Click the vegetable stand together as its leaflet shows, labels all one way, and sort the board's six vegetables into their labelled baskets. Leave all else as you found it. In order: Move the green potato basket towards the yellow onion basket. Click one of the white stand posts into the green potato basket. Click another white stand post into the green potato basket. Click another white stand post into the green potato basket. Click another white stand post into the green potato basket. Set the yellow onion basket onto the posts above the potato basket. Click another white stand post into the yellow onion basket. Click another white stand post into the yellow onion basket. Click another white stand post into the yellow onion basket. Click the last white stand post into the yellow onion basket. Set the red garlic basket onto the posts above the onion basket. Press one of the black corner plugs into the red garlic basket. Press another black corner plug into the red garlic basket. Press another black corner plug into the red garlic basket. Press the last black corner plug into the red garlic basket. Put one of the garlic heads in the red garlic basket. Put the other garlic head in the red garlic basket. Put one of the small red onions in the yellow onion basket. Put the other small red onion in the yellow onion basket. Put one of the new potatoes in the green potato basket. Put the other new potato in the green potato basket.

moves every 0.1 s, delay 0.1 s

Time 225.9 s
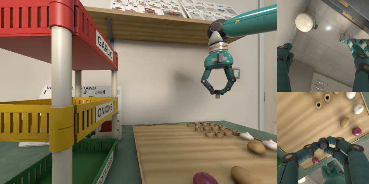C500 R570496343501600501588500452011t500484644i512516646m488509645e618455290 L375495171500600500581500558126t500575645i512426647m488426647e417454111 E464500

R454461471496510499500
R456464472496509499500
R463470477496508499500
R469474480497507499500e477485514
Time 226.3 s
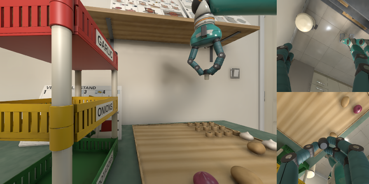C500 R552480331503600497580496440011t500484644i512516646m488509645e609451298 L375495171500600500581500558126t500575645i512426647m488426647e417454111 E464500

R468474480497507499500i500476489e477478509
R463468476497508499500e471468506
R457465472497509499500e466464504
R453466470497510499500e463466503
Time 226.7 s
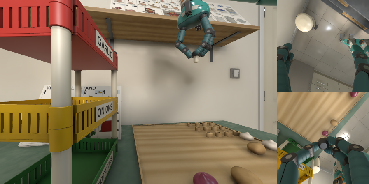C500 R537467321505600493572492431011t500484644i512516646m488509645e596438301 L375495171500600500581500558126t500575645i512426647m488426647e417454111 E464500

R451472468498511499500e462469501
R449480466500512500500
R447487465502512501500
R446493464503512501500
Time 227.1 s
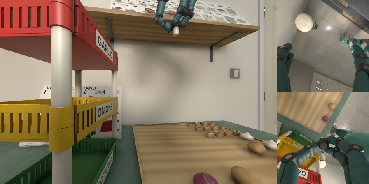C500 R515456306505599491559490420011t500484644i512516646m488509645e579426301 L375495171500600500581500558126t500575645i512426647m488426647e417454111 E464500

R446499463504512501500e459476491
R445500463504511502500e457477488
R446500464503511502500e456479485
R449500466503511502500
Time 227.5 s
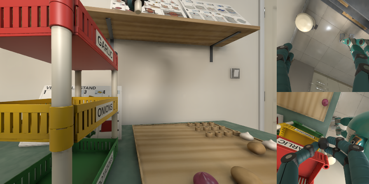C500 R492455290503600496545495411011t500484644i512516646m488509645e560416296 L375496171500600500581500558126t500575645i512426647m488426647e417454111 E464500

R454500469503510502500
R464500475502508502500
R475500484502506501500
R488500493
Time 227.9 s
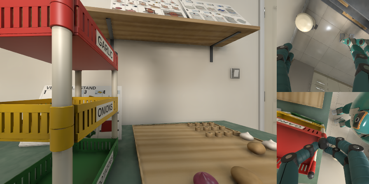C500 R473456277501600500531500405011t500484644i512516646m488509645e545411290 L375496171500600500581500558126t500575645i512426647m488426647e417454111 E464500

hold
hold
hold
R502505503497500500500
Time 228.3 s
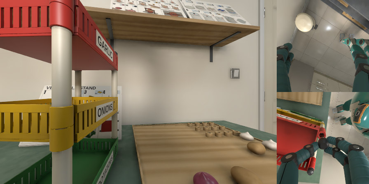C500 R472456276501600500531500405011t500484644i512516646m488509645e544411289 L375495171500600500581500558126t500575645i512426647m488426647e417454111 E464500

R503510506495500499500
R502511505496500499500
R501510502
R500510499501500500500
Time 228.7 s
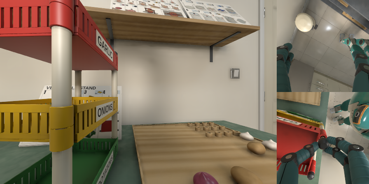C500 R473459278502600495531495405011t500484644i512516646m488509645e545414292 L375495171500600500581500558126t500575645i512426647m488426647e417454111 E464500

R500510499502500501500
R500511500503500501500
R501512500503500502500e505498499
R500512499
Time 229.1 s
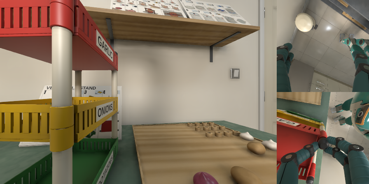C500 R473464278499600499531499405011t500484644i512516646m488509645e547414293 L375496171500600500581500558126t500575645i512426647m488426647e417454111 E464500

R500515500i500475488m500485493
R500515501t500526487i500478491m500483493
hold
R500509501
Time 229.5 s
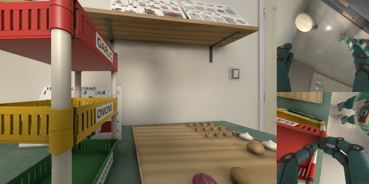C500 R472465278498600500530500405011t500483644i512515646m488508644e547414293 L375496171500600500581500558126t500575645i512426647m488426647e416454111 E464500

R500504501
R500500501
R500496501
R500496500
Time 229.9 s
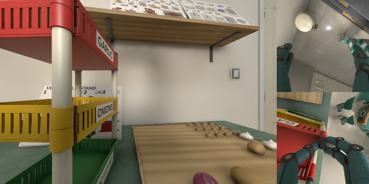C500 R473464278499600499530499405011t500484644i512516646m488508645e547413293 L375496172500600500581500558126t500575645i512426647m488426647e417454111 E464500

Ri500477490m500482491
hold
hold
R500495500
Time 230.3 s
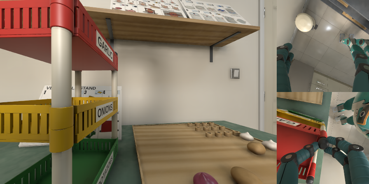C500 R473463278499600499531500405011t500484644i512516647m488509645e547413292 L375496171500600500581500558126t500575645i512426647m488426647e417454111 E464500

R500489500
R499487500
R498487500
R497486499
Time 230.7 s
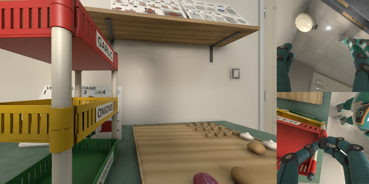C500 R473459278499600499531500405011t500484644i512516647m488509645e546412291 L375496171500600500581500558126t500575645i512426647m488426647e417454111 E464500

R495486499
R496491499
hold
Rt500525488m500481490
